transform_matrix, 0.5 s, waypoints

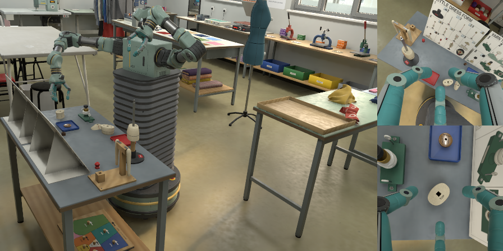R 493 -285 119, 20 37 -91, 74 -67 -11, 82, tips 0 -49 147, 43 24 146, -42 24 147. L 431 271 499, 64 -6 -77, 52 -70 49, 32, tips 0 24 146, 21 -12 146, -21 -12 146. Base. Camera 1792 1549 882, -77 -51 -38, -58 81 8
right matrix: 0.644 0.739 0.200 0.493 0.649 -0.665 0.370 -0.285 0.406 -0.108 -0.907 0.119; gripper: 0.082; thumb: 0.000 -0.049 0.147; index: 0.043 0.024 0.146; middle: -0.042 0.024 0.147
left matrix: 0.563 0.523 0.640 0.431 0.715 -0.697 -0.059 0.271 0.415 0.491 -0.766 0.499; gripper: 0.032; thumb: 0.000 0.024 0.146; index: 0.021 -0.012 0.146; middle: -0.021 -0.012 0.146
base: 0.000 0.000 0.000

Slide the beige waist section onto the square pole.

right matrix: 0.642 0.741 0.198 0.497 0.650 -0.663 0.372 -0.286 0.407 -0.110 -0.907 0.095; gripper: 0.071; thumb: 0.000 -0.044 0.147; index: 0.038 0.022 0.146; middle: -0.038 0.022 0.147
left matrix: 0.563 0.522 0.641 0.430 0.714 -0.697 -0.059 0.269 0.416 0.491 -0.765 0.499; thumb: 0.000 0.025 0.146; index: 0.021 -0.011 0.147; middle: -0.020 -0.011 0.147
